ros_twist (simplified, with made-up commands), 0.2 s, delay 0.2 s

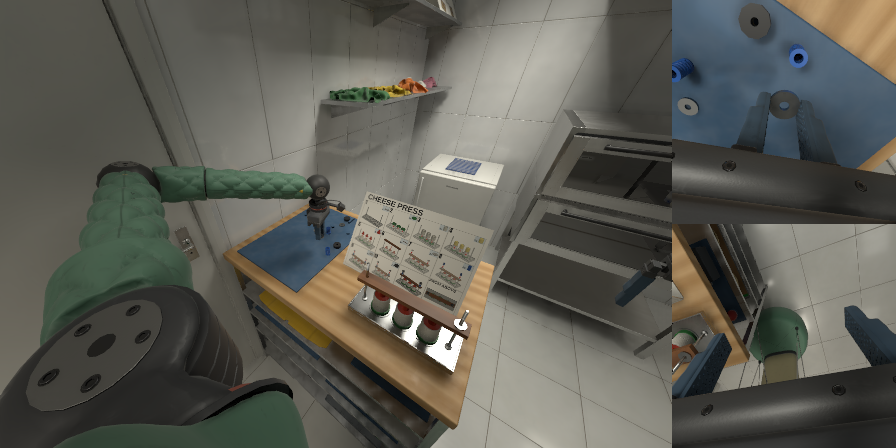R 670 -214 1200, 0 0 -100, 0 -100 0, 110. L 619 594 998, 0 0 -100, -92 -38 0, 26. Base. Head 42 34. Camera 127 62 1546, 61 55 -57, 67 -74 0

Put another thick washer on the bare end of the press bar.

right_twist: {linear: {x: 0.000, y: 0.000, z: 0.000}, angular: {x: 0.00, y: 0.00, z: 0.00}}
right_gripper: {position: 0.110}
left_twist: {linear: {x: -0.058, y: -0.208, z: 0.108}, angular: {x: 0.00, y: 0.00, z: 0.00}}
left_gripper: {position: 0.022}
cmd_vel: {linear: {x: 0.000, y: 0.000}, angular: {z: 0.00}}
head: {pan: 0.00, tilt: 0.00}
